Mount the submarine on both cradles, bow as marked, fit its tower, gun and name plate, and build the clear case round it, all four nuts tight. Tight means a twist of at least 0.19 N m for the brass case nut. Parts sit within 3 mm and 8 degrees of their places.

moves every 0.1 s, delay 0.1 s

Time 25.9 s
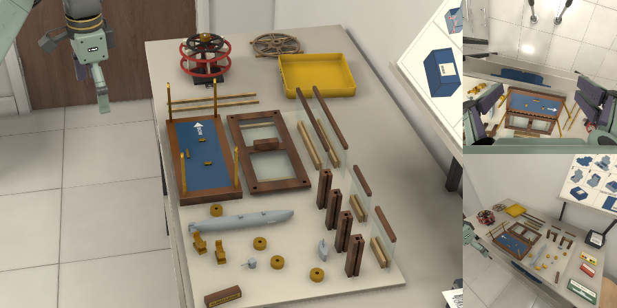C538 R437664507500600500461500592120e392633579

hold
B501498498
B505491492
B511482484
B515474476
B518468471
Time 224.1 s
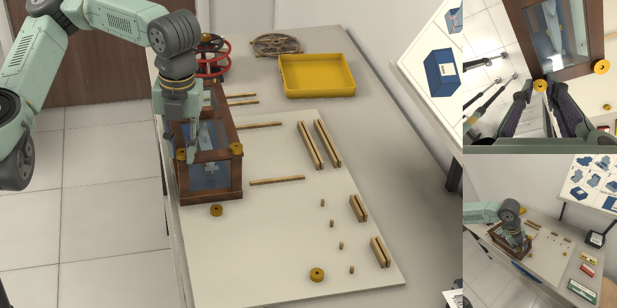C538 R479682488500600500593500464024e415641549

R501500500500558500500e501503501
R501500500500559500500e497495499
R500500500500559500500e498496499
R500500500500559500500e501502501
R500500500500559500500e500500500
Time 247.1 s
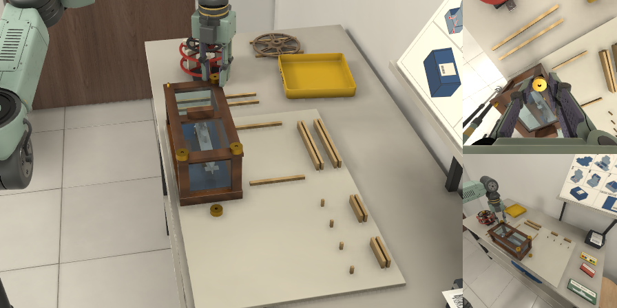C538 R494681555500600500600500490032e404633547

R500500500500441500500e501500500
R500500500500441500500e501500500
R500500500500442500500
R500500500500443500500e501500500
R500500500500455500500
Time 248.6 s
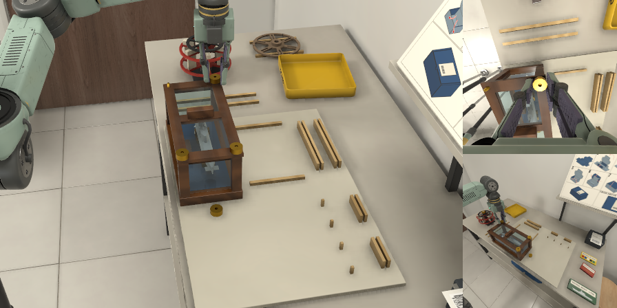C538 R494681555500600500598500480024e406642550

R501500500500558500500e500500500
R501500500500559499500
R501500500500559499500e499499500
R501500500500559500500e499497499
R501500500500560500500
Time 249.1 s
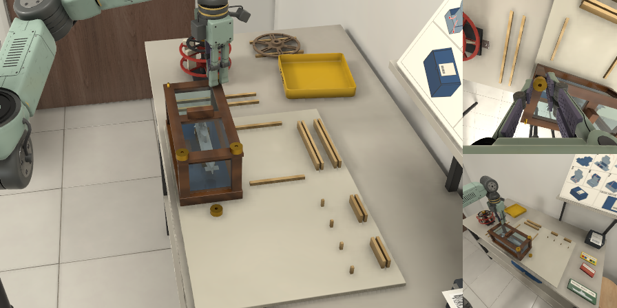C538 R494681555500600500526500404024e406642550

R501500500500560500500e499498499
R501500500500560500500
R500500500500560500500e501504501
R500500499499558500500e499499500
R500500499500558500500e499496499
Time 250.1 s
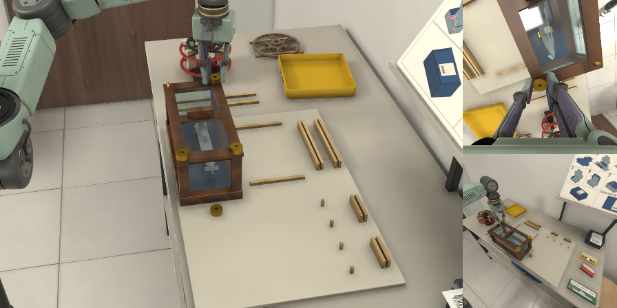C538 R494682555500600500408500540024e406643551

R500501500500558500500e500497499
R500501500500557500500
R500501500500548500500
R500500500500535500500
R500500500500519500500
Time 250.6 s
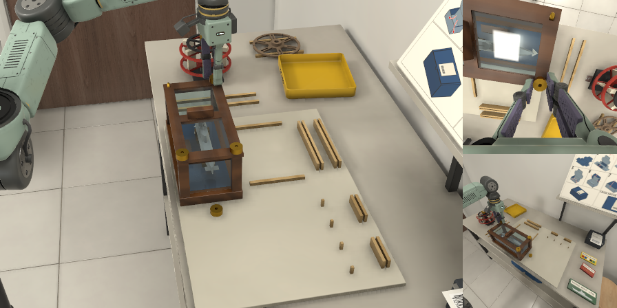C538 R494682555500600500478500598024e407644551

hold
hold
R500500500500486500507
R500500500500471500500
R500500500500457500500
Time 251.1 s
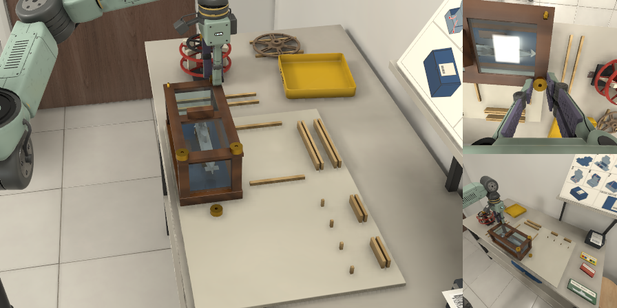C538 R494682555500600500463500593024e406644551

R500500500500446500500
R500500500500442500500
R500500500500441500500e497484495
R500500500500441500500
R500500500500442500500
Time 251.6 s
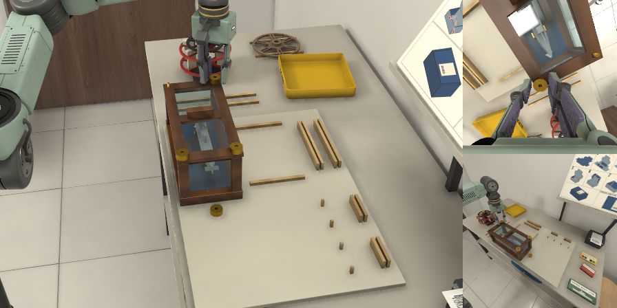C538 R494682555500600500401500512031e405636549

R500500500500441500500
R500500500500441500500e499493497
R500500500500441500500e499498499
R500500500500442500500e499498499
R500500500500441500500e499500500
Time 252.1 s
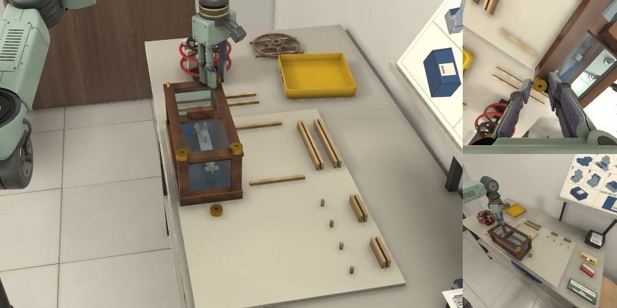C538 R494682555500600500446500416031e405633547

R500500500500442500500
R500500500500441500500e499502501
R500499500500441500500
R500500500500440500500e499503501
R500500500500442500500e499502501
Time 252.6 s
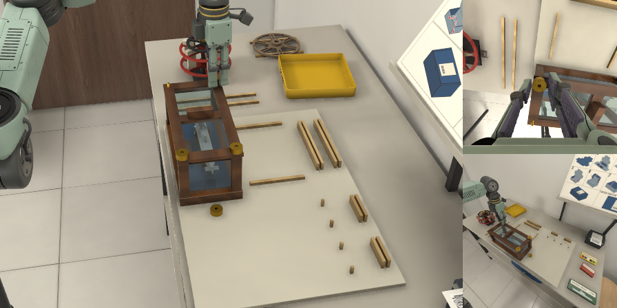C538 R494681555500600500552500414031e405633547

R500501500500441500500e500505502
R500500501500441500500e500501500
R500500500500441500500e500500500
R500499500500441500500e500500500
R500500500500441500500e500498499
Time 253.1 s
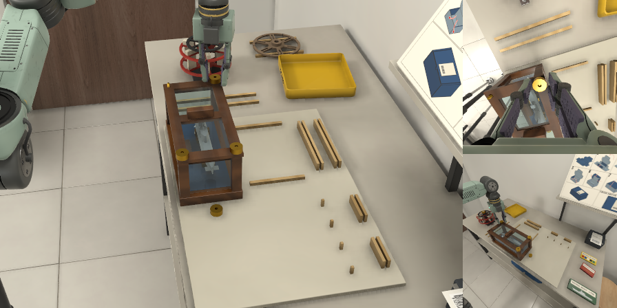C538 R494682555500600500599500511031e405633547

R500500500500442500500e501502501
R500500500500441500500
R500501500500443500500e500493497
R500500500500452500500e501500500
R500500500500467500490e501505502
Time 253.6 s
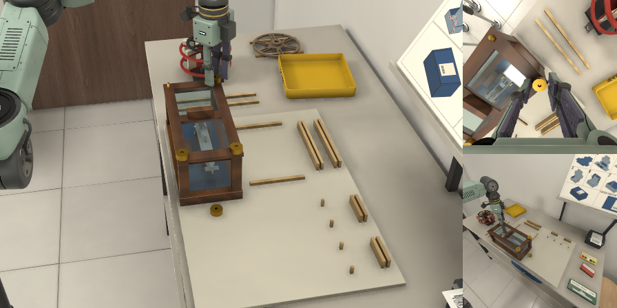C538 R494682555500600500541500591031e404632547

R500500500500494500500
R500500499500521500500
R500500500500541500500
R500500500500554500500
R500500500500559500500
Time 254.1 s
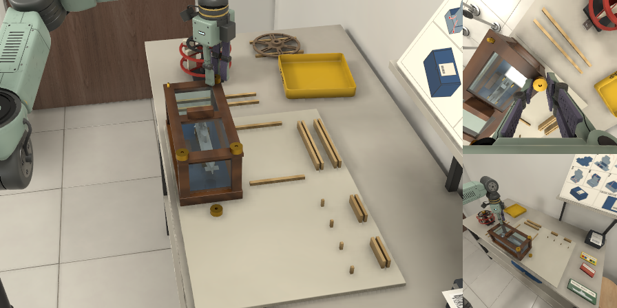C538 R494682555500600500576500565024e405637549

R500500500500559500500
R500500500500559500500
R501500500500559500500
R501500500500559500500e501502501
R501500500500560500500
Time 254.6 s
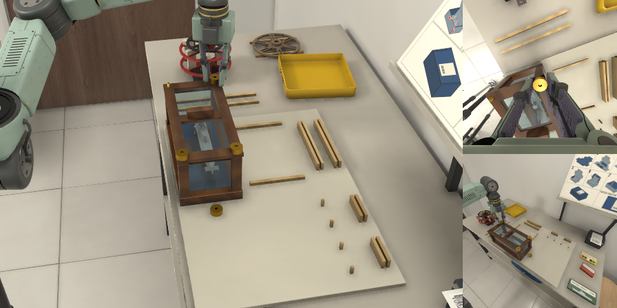C538 R494682555500600500592500461024e406642550

R501500500500560500500
R501500500500558500500e500498499
R501500500500560500500
R501500500500559499500e500503501
R501500500499559500500e499496499
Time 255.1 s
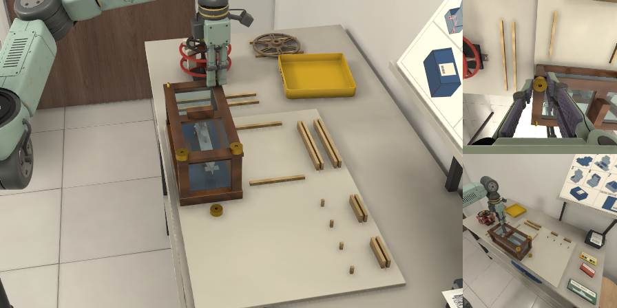C538 R494682556500600500504500400024e406643551

R501500499500559500500
R500500499500559500500
R500500499500559500500e499498499
R500500499499559500500e498495498
R500500499500559500500
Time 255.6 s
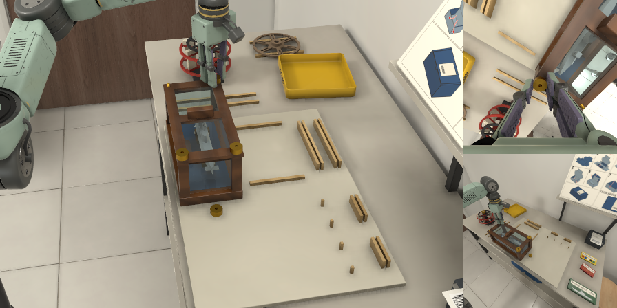C538 R494682556500600500412500452024e406642550

R500500499500560500500e500498500
R500500499500560500500
R500500500500560500500e501504501
R500500500500560500500e500498499
R500500500500559500500e500497499
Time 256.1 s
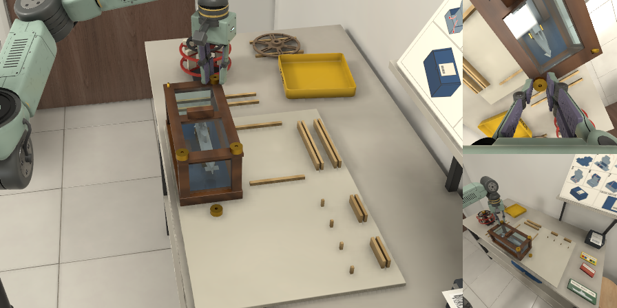C538 R494682555500600500419500559024e406642550

R500500500500557500500
R500500500500547500500
R500500500500534500500
R500500500500519500500
hold
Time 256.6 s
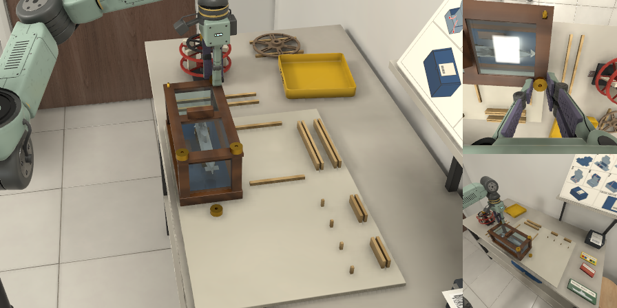C538 R494682555500600500482500598024e407645551

hold
R500500500500487500510
R500500500500472500507
R500500500500457500500
R500500500500447500500
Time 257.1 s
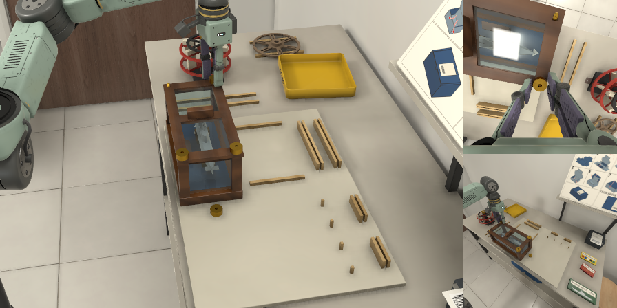C538 R494682555500600500446500584032e406643551

R500500500500443500500
R500500500500441500500e497484495
R500500500500442500500
R500499500500441500500
R500500500500441500500
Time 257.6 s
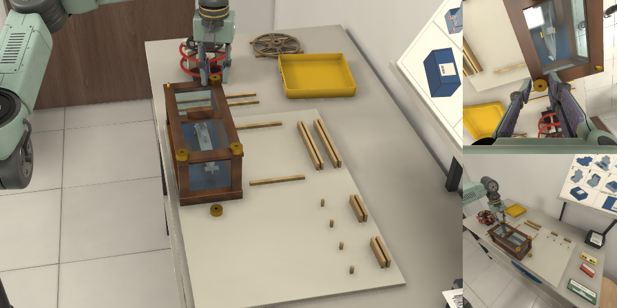C538 R494682555500600500401500490032e405636548

R500500500500441500500
R499500500500440500500e498498499
R500500500500440499500
R500500501500441499500e499504502
R500499500500442500500
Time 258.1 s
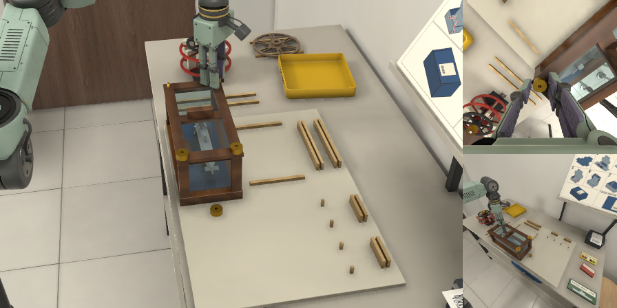C538 R494682555500600500466500406032e404633547

R500501500499441500500e501502501
R500500500500441500500e500501500
R500500500500441500500e500500500
R500500500500441500500e500500500
R500500500500442500500e500498499
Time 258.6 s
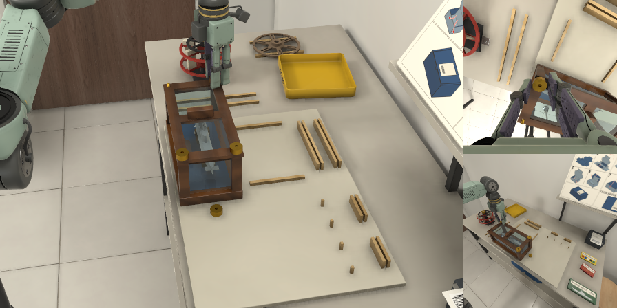C538 R494682555500600500570500428032e404633547

R500500500500441500500e500501501
R500499500500441500500
R500500500500440500500e501502501
R500500500500442500500
R500501500500440500500e501503501
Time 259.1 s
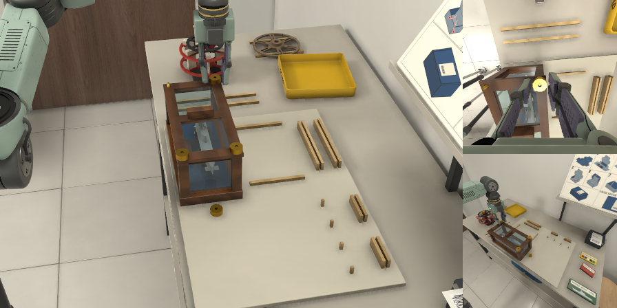C538 R494682555500600500595500531032e404633547

R500500500500440500500e501502501
R500500500499443500500
R500500500500452500500e500491496
R500500500500468500490e501504502
R500500500500495500500
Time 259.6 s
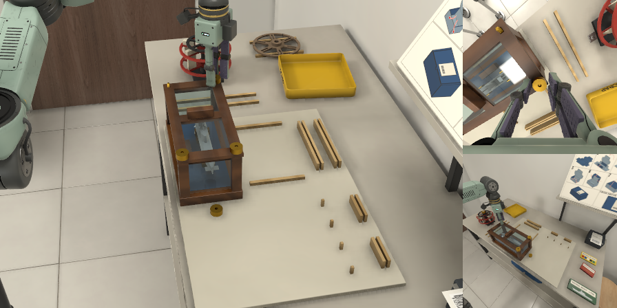C538 R494682555500600500532500595031e404632547

R500500500500521500500e501512505
R500500500500541500500
R500500500500554500500
R500500500500557500500
R500500500500559500500
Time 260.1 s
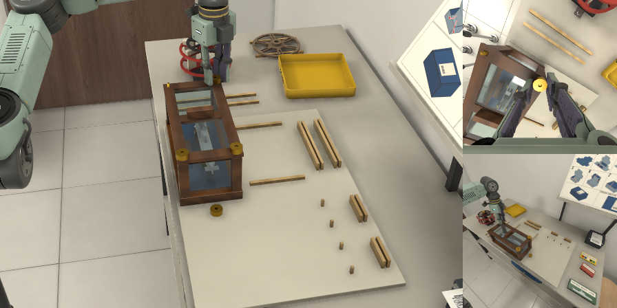C538 R494682555500600500588500547024e405639549

R500500500500560500500
R500500500500559500500
R500500500500559500500e500501500
R501500500500560500500
R501500500500558500500e501505501
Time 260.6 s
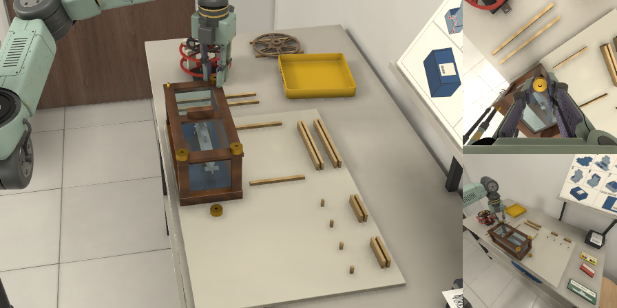C538 R494682555500600500581500441024e406642551

R501500500499560500500e499497499
R501500500500559500500
R500500500500559499500e500502501
R500500500500559500500e499497499
R500500500500559500500
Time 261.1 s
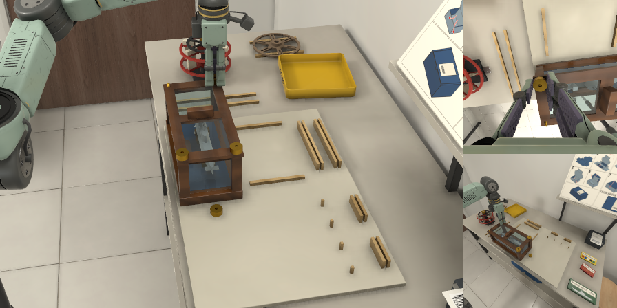C538 R494682555500600500481500402024e406642550

R500500500500559500500e502506502
R500500499499559500500e499497499
R500500499500560500500
R500500500500558500500e501502501
R500500500500559500500e499496499
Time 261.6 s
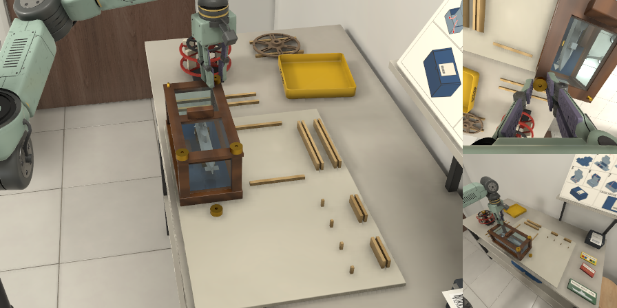C538 R494682555500600500403500474024e406643551

R500500500500559500500
R500500500500560500500e501504501
R500500500500560500500e500499500
R500500500500560500500
R500500500500557500500e501504501
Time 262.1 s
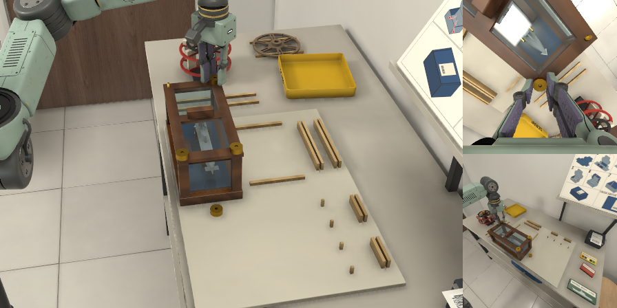C538 R494682555500600500435500576024e406643551

R500500500500547500500
R500500500500535500500
R500500500500520500500
hold
hold
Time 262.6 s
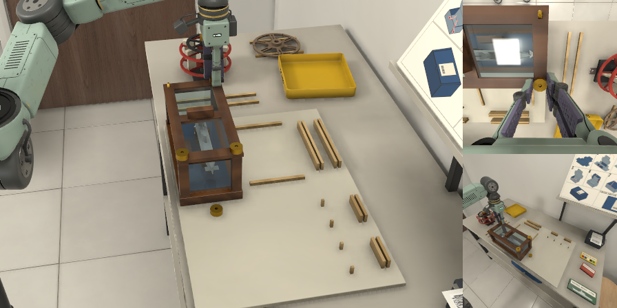C538 R494682555500600500484500599024e407645551

R500500500500489500507
R500500500500476500500
R500500500500461500500
R500500500500448500500
R500500500500442500500
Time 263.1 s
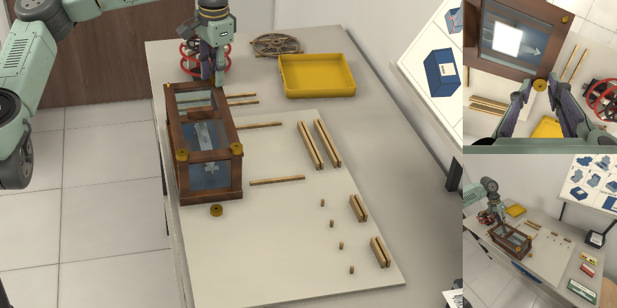C538 R494682555500600500434500575031e406642550

R500500500500440500500
R500500500500440500500
R500500500500440500500
R500500500500442500500
R500500500500440500500
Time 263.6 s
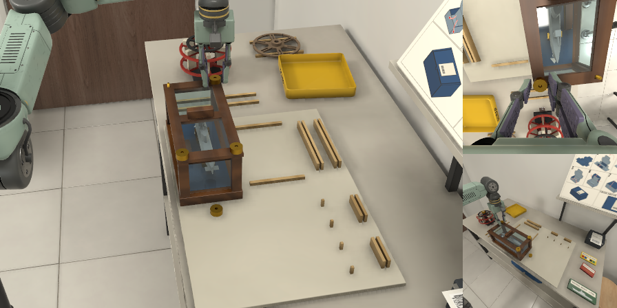C538 R494682555500600500404500473031e405635548

R500500500500441500500e499493497
R500500500500442500500e499497499
R500500500500440500500e499499500
R500499500500442500500e499501500
R500500500500441500500
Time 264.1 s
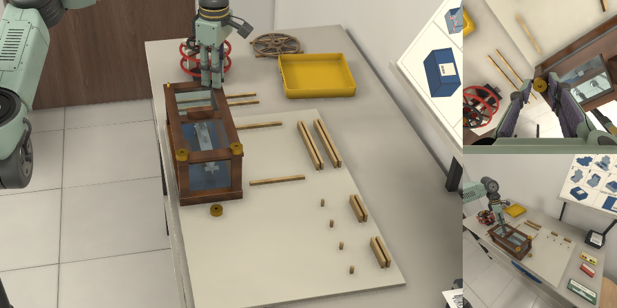C538 R494682555500600500483500402031e405633547

R500500500500441500500e499501500
R500499500500441500500e499502501
R500500500500441500500e500505502
R500500500500441500500
R500501500500442500500e499497499
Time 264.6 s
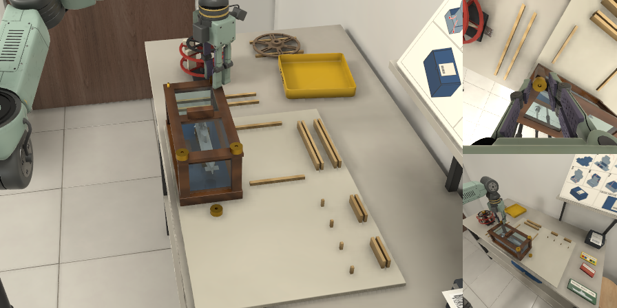C538 R494682555500600500581500441031e405633547

R500500500500455500500e500504502
R500500500500472500490
R500500500500499500500
R500500500500524500500
R500500500500543500500
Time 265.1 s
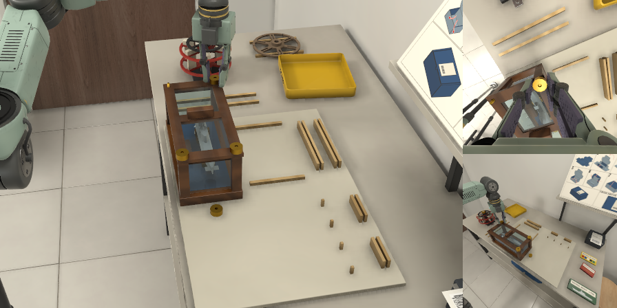C538 R494682555500600500594500465025e405635548

R501500500500554500500
R501500500500559500500
R501500500500559500500
R501500500500559499500
R500500500500559499500
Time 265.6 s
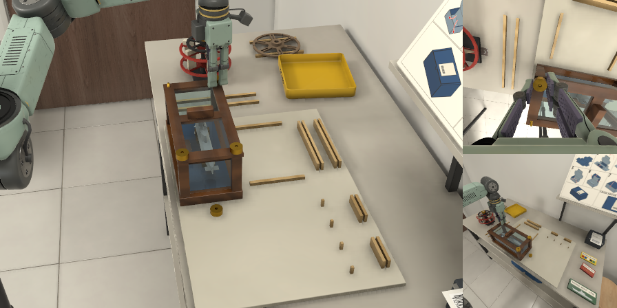C538 R494682555500600500515500401024e406642550

R500500500500560500500e499500500
R500500499500558500500
R500500499500549500500
R500500500500538500500
R500500500500521500500
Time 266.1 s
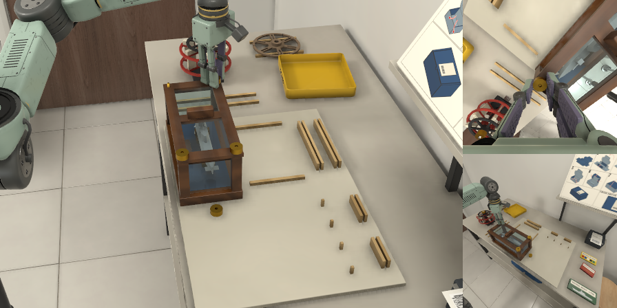C538 R494682555500600500427500431024e406644551

hold
hold
R500500499500501500490e500495499
R500500499500503500490e499492498
R500500500500510500490e499490497
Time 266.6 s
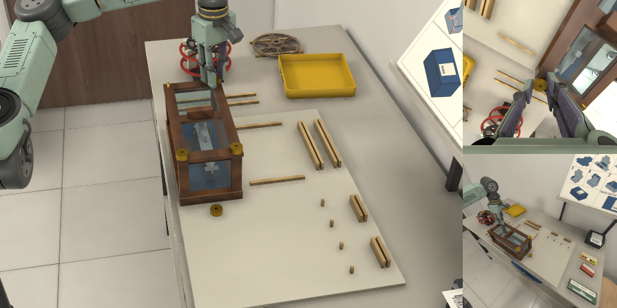C538 R494682555500600500422500437024e406643551

R500500500500517500500
R500500500500522500500
R500500499500522500500
R500500499500513500500
hold
